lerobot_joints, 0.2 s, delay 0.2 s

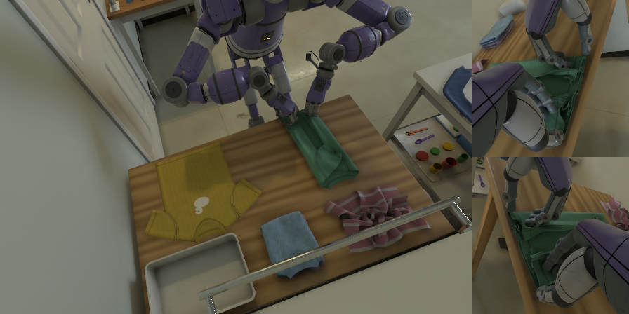R joints 85 53 -79 140 36 -66 43, 372 -58 21, 0 0 -100, 71 71 0, 24, tips 15 27 124, 21 66 126, 4 66 126, -12 67 122. L joints 83 53 -77 141 36 -67 42, 369 58 20, 0 0 -100, -71 71 0, 24, tips 15 -27 124, 21 -66 125, 4 -67 125, -12 -67 122. Torso joints 330. Base. Camera 966 -359 872, -50 6 -86, 31 94 -11
{"right_j1.pos": 85.1, "right_j2.pos": 53.4, "right_j3.pos": -79.0, "right_j4.pos": 140.3, "right_j5.pos": 35.8, "right_j6.pos": -65.7, "right_j7.pos": 43.3, "right_grip.pos": 25, "right_thumb_x.pos": 15.0, "right_thumb_y.pos": 27.2, "right_thumb_z.pos": 124.5, "right_index_x.pos": 21.0, "right_index_y.pos": 66.1, "right_index_z.pos": 125.6, "right_middle_x.pos": 3.7, "right_middle_y.pos": 66.4, "right_middle_z.pos": 125.5, "right_ring_x.pos": -12.4, "right_ring_y.pos": 67.0, "right_ring_z.pos": 121.7, "left_j1.pos": 82.5, "left_j2.pos": 53.2, "left_j3.pos": -76.7, "left_j4.pos": 140.7, "left_j5.pos": 35.7, "left_j6.pos": -66.5, "left_j7.pos": 42.2, "left_grip.pos": 25, "left_thumb_x.pos": 14.6, "left_thumb_y.pos": -27.4, "left_thumb_z.pos": 124.1, "left_index_x.pos": 20.9, "left_index_y.pos": -66.3, "left_index_z.pos": 125.1, "left_middle_x.pos": 4.3, "left_middle_y.pos": -66.5, "left_middle_z.pos": 124.9, "left_ring_x.pos": -12.5, "left_ring_y.pos": -67.0, "left_ring_z.pos": 121.9, "t1.pos": 329.7, "forward.pos": 0.0, "left.pos": 0.0, "turn_left.pos": 0.0}

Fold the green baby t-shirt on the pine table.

{"right_j1.pos": 84.3, "right_j2.pos": 53.3, "right_j3.pos": -79.3, "right_j4.pos": 139.7, "right_j5.pos": 35.0, "right_j6.pos": -65.1, "right_j7.pos": 43.1, "right_grip.pos": 25, "right_thumb_x.pos": 15.1, "right_thumb_y.pos": 27.0, "right_thumb_z.pos": 124.5, "right_index_x.pos": 21.0, "right_index_y.pos": 66.2, "right_index_z.pos": 125.6, "right_middle_x.pos": 3.7, "right_middle_y.pos": 66.5, "right_middle_z.pos": 125.5, "right_ring_x.pos": -12.4, "right_ring_y.pos": 67.1, "right_ring_z.pos": 121.7, "left_j1.pos": 82.0, "left_j2.pos": 53.1, "left_j3.pos": -77.0, "left_j4.pos": 140.2, "left_j5.pos": 35.0, "left_j6.pos": -66.1, "left_j7.pos": 42.0, "left_grip.pos": 25, "left_thumb_x.pos": 14.7, "left_thumb_y.pos": -27.2, "left_thumb_z.pos": 124.2, "left_index_x.pos": 20.9, "left_index_y.pos": -66.4, "left_index_z.pos": 125.2, "left_middle_x.pos": 4.3, "left_middle_y.pos": -66.6, "left_middle_z.pos": 124.9, "left_ring_x.pos": -12.5, "left_ring_y.pos": -67.0, "left_ring_z.pos": 121.9, "t1.pos": 329.6, "forward.pos": 0.0, "left.pos": -0.1, "turn_left.pos": 0.0}
